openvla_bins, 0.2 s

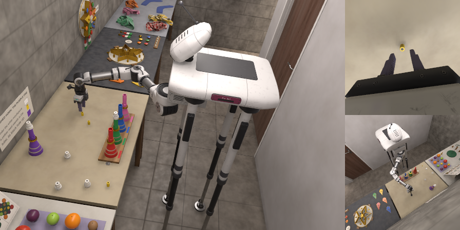R -603 -50 1884, -12 77 63, 18 -61 77, 40. Base. Camera 1301, 12 -76 -63

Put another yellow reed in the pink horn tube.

126 132 132 128 128 128 92 128 128 128
